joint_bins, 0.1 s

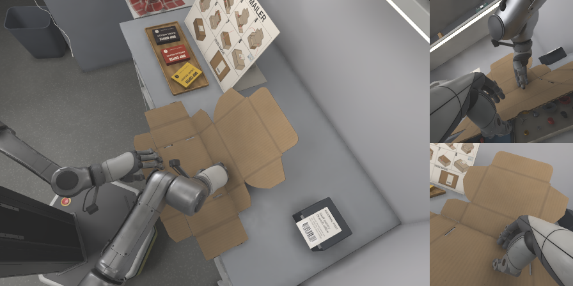R joints 2 16 -35 102 5 -56 46, 519 -98 822, -3 33 -94, 100 1 -2, 31, tips 15 27 134, 25 75 135, 6 73 134, -11 71 128. L joints -17 8 -58 86 -96 -53 112, 363 -28 833, 62 -9 -78, -79 -10 -61, 51, tips 13 -16 135, 25 -83 136, 7 -83 136, -11 -83 131. Torso joints 888. Base. Camera 361 -311 1622, 26 34 -90, 90 -42 10

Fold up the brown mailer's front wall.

128 128 128 128 128 128 128 80 128 128 128 128 128 128 128 129 128 128 129 129 126 126 132 139 144 136 108 97 129 127 128 128 128 128 128 128 128 128 128 128 128 128 128 128
